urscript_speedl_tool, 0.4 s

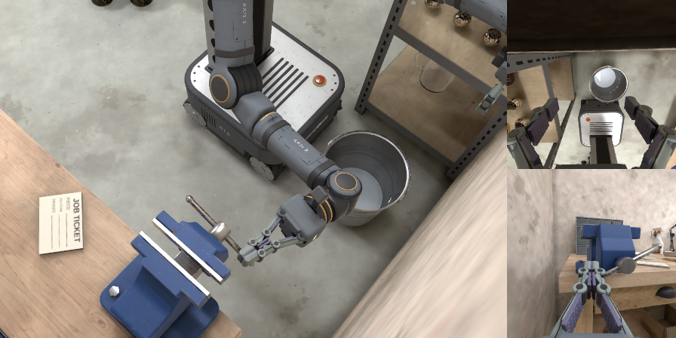R 7 878 236, -76 -27 -59, -62 0 79, 0. L 582 1081 676, 0 100 0, -66 0 -75, 106. Camera 1795, 1 91 41, 100 -2 0

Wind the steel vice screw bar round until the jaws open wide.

speedl(in_tool([-0.022, 0.208, 0.034, 0.00, 0.00, 0.00]), a=5) # right
rq_move(255) # right
speedl(in_tool([0.000, 0.000, 0.000, 0.00, 0.00, 0.00]), a=5) # left
rq_move(0) # left
